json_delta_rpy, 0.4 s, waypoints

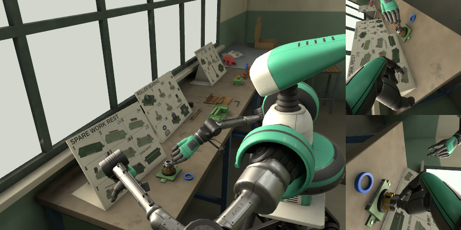R 456 -46 72, 73 5 -68, -1 100 7, 0, tips 15 38 125, 16 56 126, 7 44 69, -10 41 61, -22 40 55. L 496 283 147, 42 6 -91, -2 100 6, 39, tips 15 -10 125, 15 -83 126, 6 -44 74, -10 -40 66, -22 -39 59. Base. Camera -14 896 782, 40 -81 -42, -90 -43 -3

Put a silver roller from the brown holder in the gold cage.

{"right": {"position": {"x": 0.0, "y": 0.0, "z": -2.0}, "rotation": {"roll": 0.3, "pitch": 0.2, "yaw": 0.0}, "thumb": {"thumb_x": 0.4, "thumb_y": 6.2, "thumb_z": -1.9}, "index": {"index_x": 1.0, "index_y": -5.9, "index_z": -1.9}, "middle": {"middle_x": 0.0, "middle_y": 0.0, "middle_z": 0.5}, "ring": {"ring_x": -0.1, "ring_y": 0.2, "ring_z": -0.2}, "little": {"little_x": 0.8, "little_y": -0.5, "little_z": 0.1}}, "left": {"position": {"x": -0.5, "y": -0.2, "z": 0.9}, "thumb": {"thumb_x": 0.0, "thumb_y": -0.1, "thumb_z": 0.0}, "index": {"index_x": 0.0, "index_y": -0.7, "index_z": -0.1}, "middle": {"middle_x": 0.0, "middle_y": 0.0, "middle_z": 0.1}, "ring": {"ring_x": -0.1, "ring_y": 0.4, "ring_z": -0.7}, "little": {"little_x": 0.6, "little_y": -0.1, "little_z": -0.6}}, "base": {"forward": 0.2, "left": -0.3, "turn_left": 0.0}}
